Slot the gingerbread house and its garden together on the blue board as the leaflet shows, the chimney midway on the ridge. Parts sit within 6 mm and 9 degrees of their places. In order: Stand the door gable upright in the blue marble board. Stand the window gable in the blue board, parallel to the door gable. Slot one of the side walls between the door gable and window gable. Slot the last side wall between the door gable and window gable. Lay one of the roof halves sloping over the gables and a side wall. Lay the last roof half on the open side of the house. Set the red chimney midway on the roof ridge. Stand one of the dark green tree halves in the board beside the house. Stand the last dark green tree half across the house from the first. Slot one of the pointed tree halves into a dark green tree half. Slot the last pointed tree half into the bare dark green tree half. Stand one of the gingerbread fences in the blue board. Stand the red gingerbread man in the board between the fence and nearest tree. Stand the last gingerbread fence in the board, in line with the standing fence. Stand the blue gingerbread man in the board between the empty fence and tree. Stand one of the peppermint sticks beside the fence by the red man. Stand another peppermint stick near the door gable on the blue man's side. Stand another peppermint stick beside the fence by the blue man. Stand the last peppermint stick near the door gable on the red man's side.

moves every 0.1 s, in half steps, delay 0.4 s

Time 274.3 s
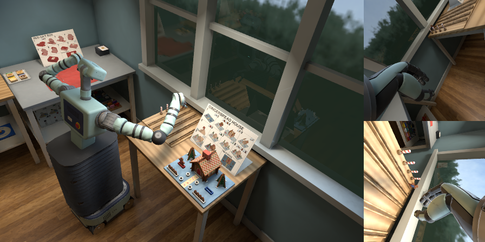C540 R519775627557577527458500591022t513523604i518556605m504557605e479770533 L340769693499600500406499465022t512478605i518443605m504443605e254760675

R488536596502480498500
R489542592502482498500
R492548580502488498500
R492552565
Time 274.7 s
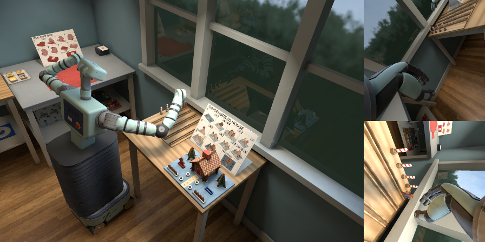C540 R517782650552577536443500582022t513523604i518556605m504557605e481775554 L340769693500600500406500465022t512478605i518443605m504443605e254760675

R497550543
R505544522
R505524507
R502506502
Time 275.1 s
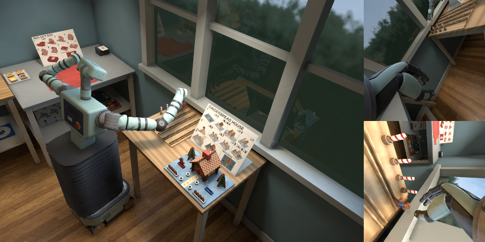C540 R515790667548577542434500575022t513523604i518556605m504557605e478779573 L340769693500600500406500465022t512478605i518443605m504443605e254760675

hold
hold
hold
hold
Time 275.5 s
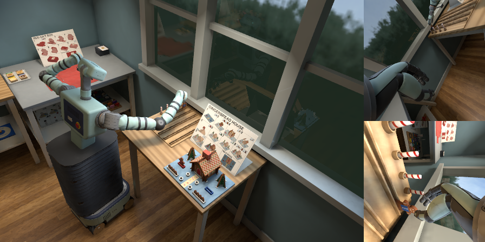C540 R515800673548577542434500575022t513523604i518556605m504557605e475782579 L340769693500600500406500465022t512478605i518443605m504443605e254760675

hold
R500496496
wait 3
R502508500502498500500
R506520503
R513526508
R516524512
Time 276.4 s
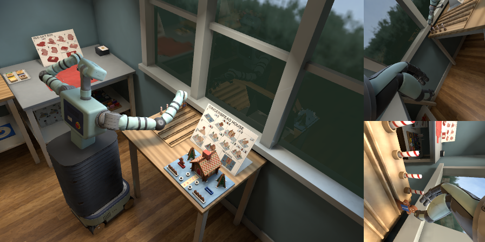C540 R515800674549576542434500575022t513523604i518556605m504557605e475782579 L340769693500600500406500465022t512478605i518443605m504443605e254760675

R509514507
R502502500500500500500
hold
hold
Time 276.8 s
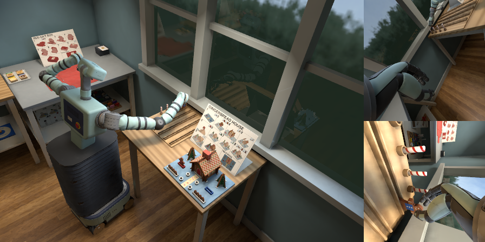C540 R518805675548576543433500575022t513523604i518556605m504557605e474783581 L340769693500600500406500465022t512478605i518443605m504443605e254760675

Rt500506500i500497500m500496500
Rt500505501i501496501m499496501
Rt500505500i501496500
Rt500506500i500496500m500496501
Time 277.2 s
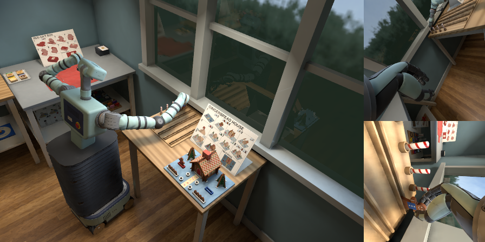C540 R518806676548576543433500574022t513523604i518556605m504557605e473783583 L339769693500600500406500465022t512478605i518443605m504443605e254760675

Rt501507499i500497500m500496500
Rt501506499i500497500m500496500
Ri500497500m500495500
Rt500504499i499496499m500495499
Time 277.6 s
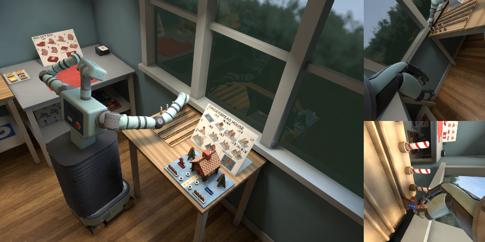C540 R518806676548576543433500574013t513527605i519553606m503553606e473783583 L340769693500600500406500465022t512478605i518443605m504443605e254760675

Rt500506499i499497500m501495499
Rt500507499i499497500m501494498
Rt499508498i500497499
Rt499510497i500494498
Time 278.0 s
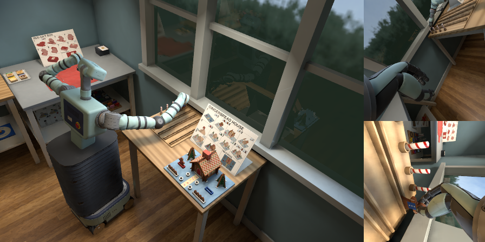C540 R518806676548576543433500574005t514532604i518550606m503549606e473783583 L339769693500600500406500465022t512478605i518443605m504443605e254760675

R500496498t499511497
R500484498
R498470498
R498462496
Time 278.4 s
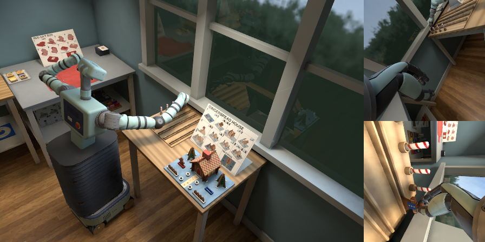C540 R518806676548576543433500574003t513532605i518548606m504548607e473783583 L339769693500600500406500465022t512478605i518443605m504443605e254760675

R498464496
R498476498
hold
R500496498
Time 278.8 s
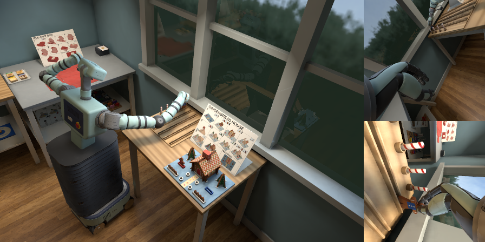C540 R518802676548576543433500574003t513533605i518548606m504548607e473781583 L340769693500600500406500465022t512478605i518443605m504443605e254760675

hold
R498492496
R498470496
R499444494
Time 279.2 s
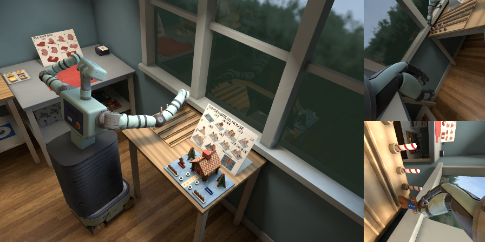C540 R518799676548576543433500575003t513533605i518549606m504548607e474779583 L339769693500600500406500465022t512478605i518443605m504443605e254760675

R502420486
R503404477
R504398467
R507400457
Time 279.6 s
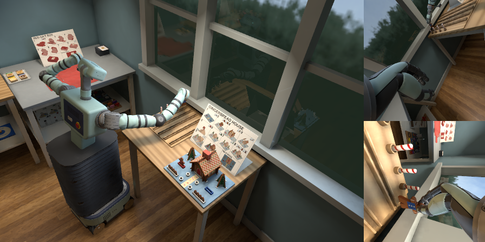C540 R518795676548576543433500575003t513533605i518549606m504548607e474778583 L340769693500600500406500465022t512478605i518443605m504443605e254760675

R509402444
R510408436
R513416428
R515422422500502500500
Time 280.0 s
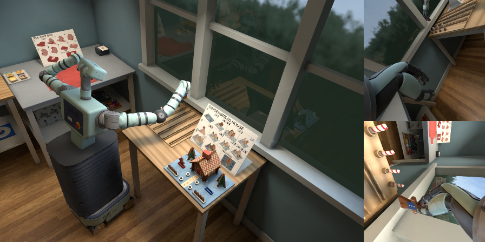C540 R519774671548576543433500575003t513533605i518549606m504548607e477769582 L339769693500600500406500465022t512478605i518443605m504443605e254760675

R514430416500508500500
R515436411500516500500
R515442408500522500500
R515448406500524500500
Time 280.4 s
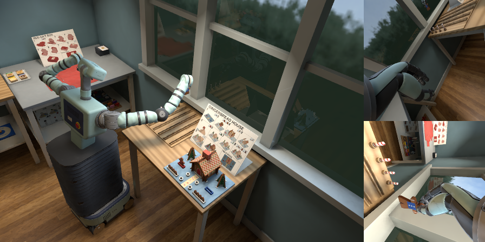C540 R522758659548576543433500575003t513533605i518549606m504548607e480759575 L340769693500600500406500465022t512478605i518443605m504443605e254760675

R516454403500526500500
R518458403498528500500
R518464401498530500500
R516468399500530500500
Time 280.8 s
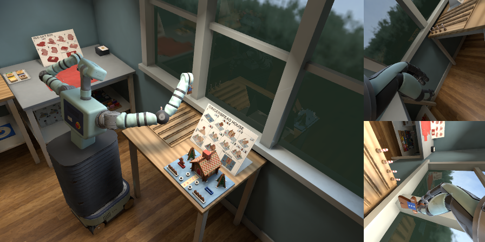C540 R526742637554576537444500583003t513533605i518549606m504548607e482754562 L340769693500600500406500465022t512478605i518443605m504443605e254760675

R518472397500530500500
R518474397500532500500
R518480397500534500500
R518484397498534500500
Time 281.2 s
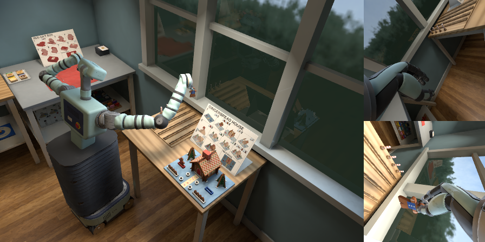C540 R530734615561576524463500593003t513533605i518549606m504548607e481749546 L340769693500600500406500465022t512478605i518443605m504443605e254760675

R519490395498534500500
R519492395500534500500
R516494399500532500500e470490451
R516498403498532500500
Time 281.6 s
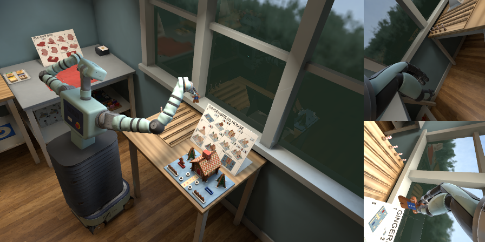C540 R535730592565576509487500599003t513533605i518549606m504548607e477745529 L340769693500600500406500465022t512478605i518443605m504443605e254760675

R520508401498534500500
R521510395498534500500
R519514393498534500500
R519518393498534500500
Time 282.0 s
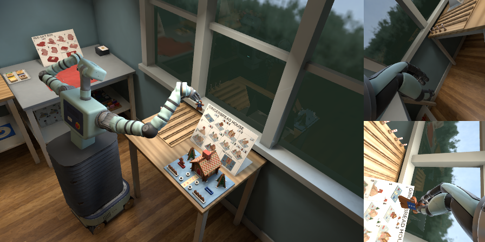C540 R538728572565576494509500600003t513533605i518549606m504548607e469740516 L340769693500600500406500465022t512478605i518443605m504443605e254760675

R519522395498534500500
R520526397498534500500
R520532401498532500500
R520538401498530502500
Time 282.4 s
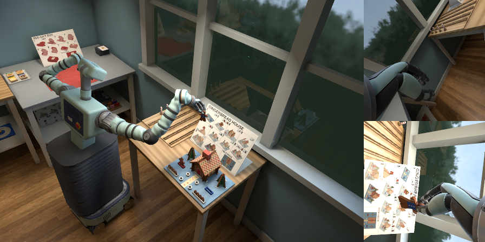C540 R543731547561576477536500593003t513533605i518549606m504548607e470750513 L340769693500600500406500465022t512478605i518443605m504443605e254760675

R520542401498528502500
R518548403496526500500
R517554409496522500500
R517560411498518500500
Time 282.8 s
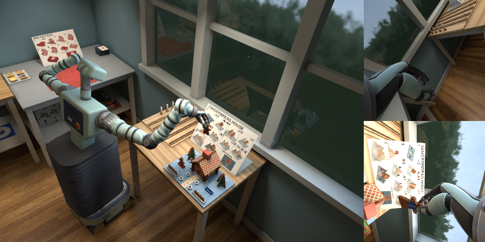C540 R548737524554576463556500583003t513533605i518549606m504548607e470758512 L340769693500600500406500465022t512478605i518443605m504443605e254760675

R516568417498512500500
R515576422
R512582430
R511588438
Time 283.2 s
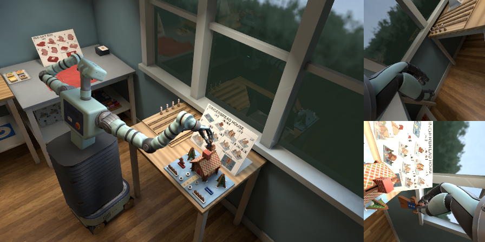C540 R552748503546576454570501572003t513533605i518549606m504548607e469764510 L340769693500600500406500465022t512478605i518443605m504443605e254760675

R510596448
R507600459
R502596469
R502588482
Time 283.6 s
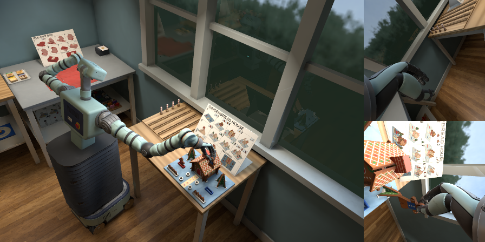C540 R555762488545576452572501569003t513533605i518549606m504548607e467772508 L340769693500600500406500465022t512478605i518443605m504443605e254760675

R499574490
R498558496
R498532500
R498508500
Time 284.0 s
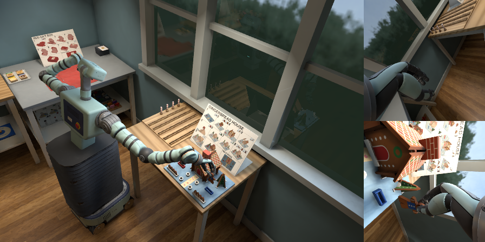C540 R557783478545576452572501569003t513533605i518549606m504548607e463782507 L340769693500600500406500465022t512478605i518443605m504443605e254760675

hold
hold
hold
hold
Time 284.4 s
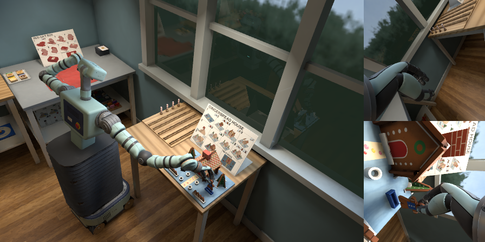C540 R557797477544575452572501569003t513533605i518549606m504548607e461789507 L340769693499600500406500465022t512478605i518443605m504443605e254760675

R496496500
hold
R496496500
hold
R498496500
hold
R498500500
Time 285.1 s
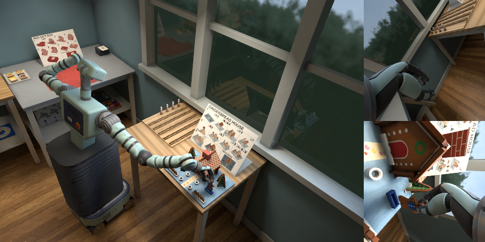C540 R557797477544575452572502569003t513533605i518549606m504548607e461789507 L340769693499600500406500465022t512478605i518443605m504443605e254760675

R496512500
R496520500500500502500
R498522498
R498522498
R498520500
R498514500
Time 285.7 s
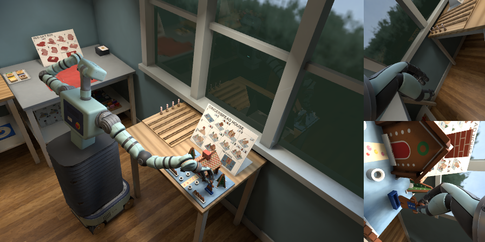C540 R556799477544576452572502569003t513533605i518549606m504548607e460790507 L340769693500600500406500465022t512478605i518443605m504443605e254760675

hold
hold
Rt498501499i500495499m500496498
Rt499501499i500498499m500498499
